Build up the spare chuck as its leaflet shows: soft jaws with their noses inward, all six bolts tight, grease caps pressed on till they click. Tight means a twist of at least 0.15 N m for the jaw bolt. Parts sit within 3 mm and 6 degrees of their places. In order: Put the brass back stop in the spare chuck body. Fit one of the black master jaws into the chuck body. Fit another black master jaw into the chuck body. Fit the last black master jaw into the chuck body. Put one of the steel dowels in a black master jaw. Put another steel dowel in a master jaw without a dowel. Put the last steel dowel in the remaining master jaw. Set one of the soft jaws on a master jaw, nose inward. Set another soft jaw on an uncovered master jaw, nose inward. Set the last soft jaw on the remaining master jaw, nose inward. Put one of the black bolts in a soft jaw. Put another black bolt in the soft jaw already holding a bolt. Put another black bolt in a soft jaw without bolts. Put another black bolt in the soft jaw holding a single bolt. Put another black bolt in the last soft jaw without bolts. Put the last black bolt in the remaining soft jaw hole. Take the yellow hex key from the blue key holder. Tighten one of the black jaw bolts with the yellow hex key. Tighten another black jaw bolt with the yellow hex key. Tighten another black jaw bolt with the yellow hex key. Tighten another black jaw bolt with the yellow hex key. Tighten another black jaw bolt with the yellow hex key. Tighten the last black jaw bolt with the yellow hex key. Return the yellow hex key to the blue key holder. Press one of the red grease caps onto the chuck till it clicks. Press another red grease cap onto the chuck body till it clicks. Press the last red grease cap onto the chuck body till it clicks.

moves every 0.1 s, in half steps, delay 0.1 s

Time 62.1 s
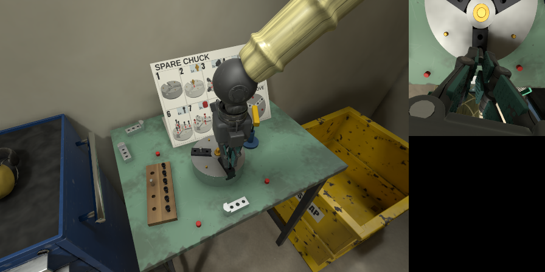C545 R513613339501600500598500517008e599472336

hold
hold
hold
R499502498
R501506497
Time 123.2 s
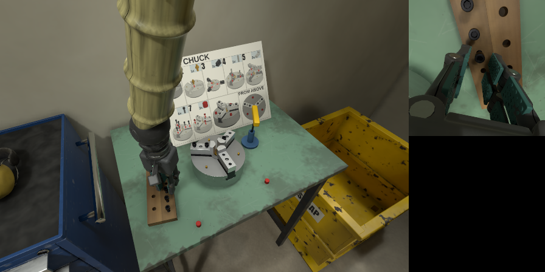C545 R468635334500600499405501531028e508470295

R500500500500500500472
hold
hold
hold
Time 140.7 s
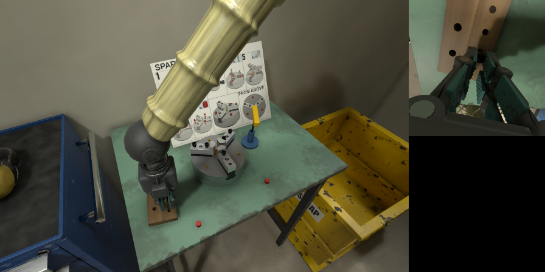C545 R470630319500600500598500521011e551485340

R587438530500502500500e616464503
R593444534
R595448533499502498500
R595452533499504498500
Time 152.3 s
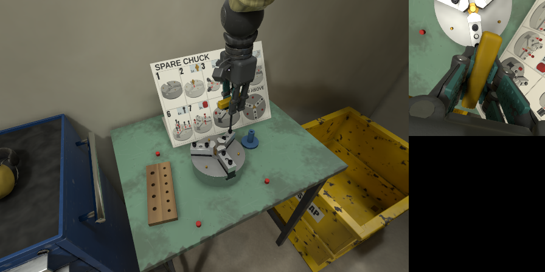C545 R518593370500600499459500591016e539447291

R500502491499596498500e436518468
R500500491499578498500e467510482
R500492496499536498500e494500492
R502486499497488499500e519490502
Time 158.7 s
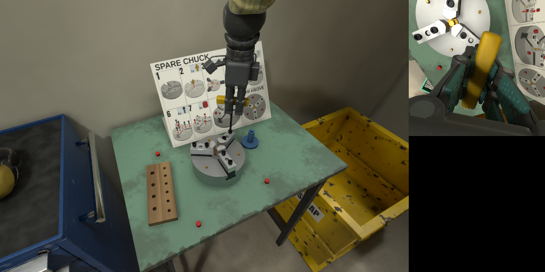C545 R518593369499600500521500598016e530449285

R502490504500412500500
R499498507500390500500
R495500509499384498500
R494498505500384500500
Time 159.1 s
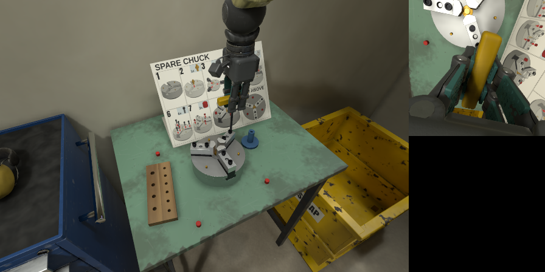C545 R518591370499600499457500590016e542445290

R495498503500384500500
R495498503500384500500
R494498501500386500500e586510552
R491498500500386500500
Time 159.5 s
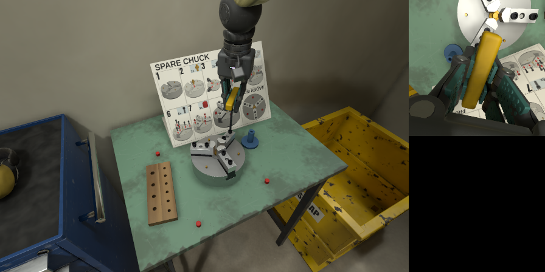C545 R517591371500600498403501524016e560445301

R493498499500384500500
R494500496500384500500
R494500496500384500500e583530550
R496500495502384499500
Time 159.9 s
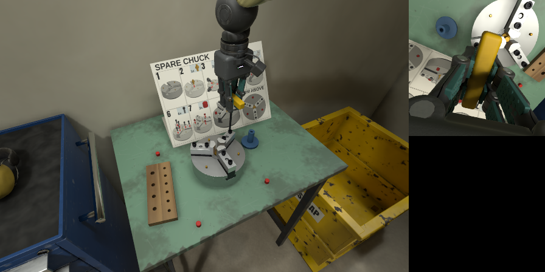C545 R515591371501600498419500441016e578449311

R497498495502384499500
R496498491500384500500e578542549
R498500492500386500500e579548551
R502502495500386500500e572550546
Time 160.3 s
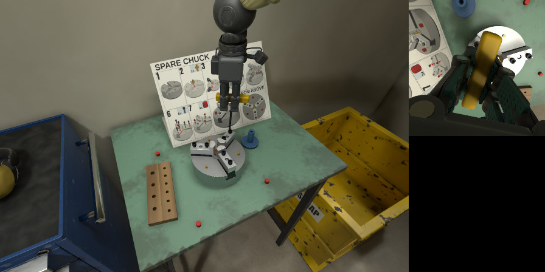C545 R515591369502600499494500400016e594457322

R502500495500384500500
R503498492500384500500
R503498492502384499500e561554536
R504500494502384499500
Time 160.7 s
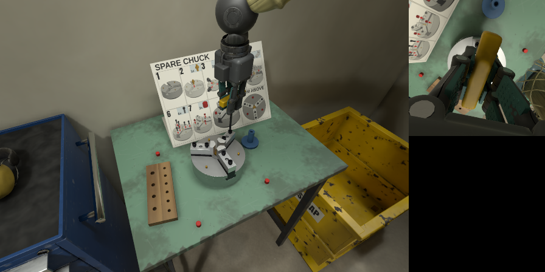C545 R515591368501600500573499431016e609467331

R506500499500388500500
R506500499500390500500e546552527
R504500500502392499500
R504500500502414499500e528540518
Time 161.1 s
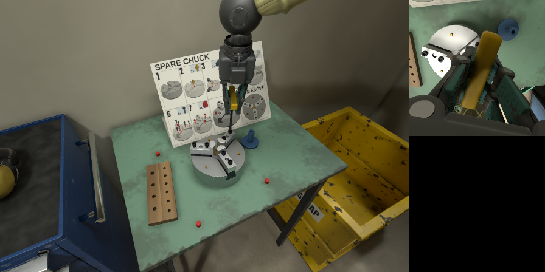C545 R517591368500600501600500509016e620479337

R502498499500458500500
hold
R499498498500498500500
hold
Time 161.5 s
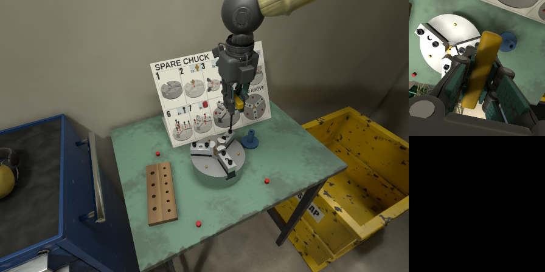C545 R517591368499600500593500537016e624484339

hold
R499504498
R499508498503500501500
R497510499
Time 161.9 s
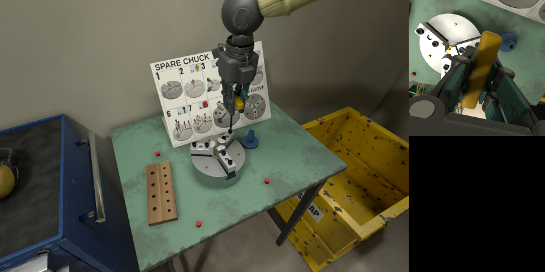C545 R517592368499600501593500538016e624484340

R497508499500508500500
R497506499500546500500
R495504498500586500500e472466487
R492500497500604500500
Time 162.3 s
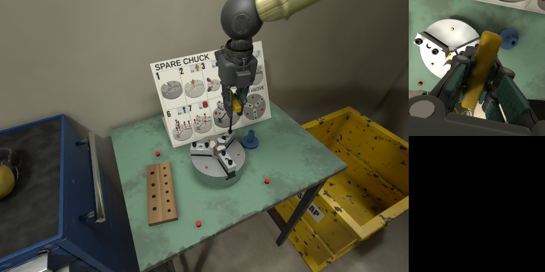C545 R517594368500600501599500515016e622482339

R492500497500606500500
R491500500500608500500
R492500502499610503500e450454473
R493500503499612503500e449456471
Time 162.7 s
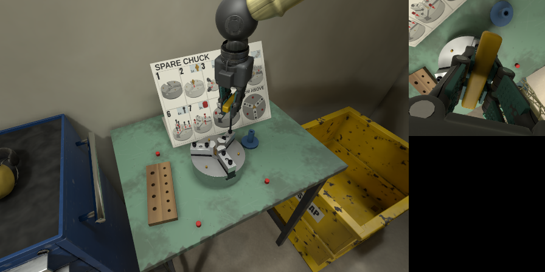C545 R515594368502600502579500438016e612472334

R495500503499616503500e441454468
R495500504500618500500
R496500506500618500500
R498500505500618500500e430458460
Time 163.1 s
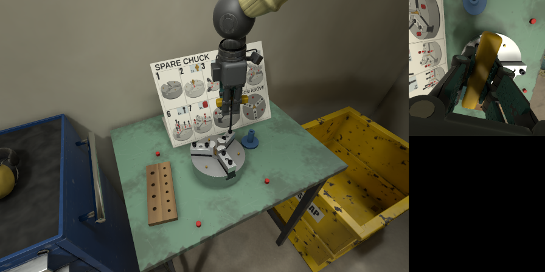C545 R515594369502600500503500400016e599462327

R501500506500618500500
R503500507500618500500
R505500506500618500500
R506500504499618498500
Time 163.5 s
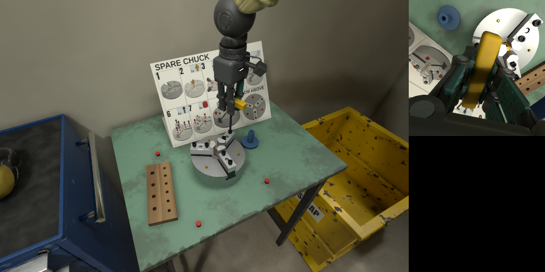C545 R515594371501600498424500435016e584453318

R507502501499616498500e421476453
R508502498499618498500
R509502496499618498500
R508502494499618498500
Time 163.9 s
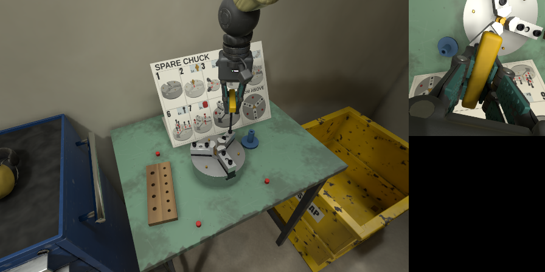C545 R517594372499600497402500519016e568448308

R507502492499618498500e417492450
R506502493499616498500e418498452
R505502491499618498500
R504502489499618498500
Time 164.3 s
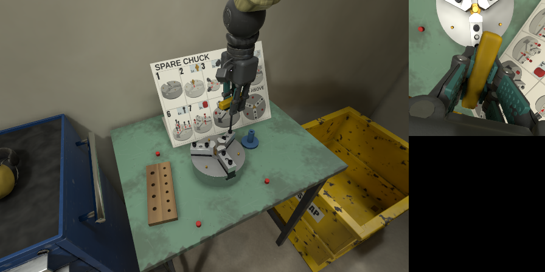C545 R518594371497600498453500588016e551446297

R501502488499616498500
R500498491498586496500
R500488496498530496500
R500484500498468496500
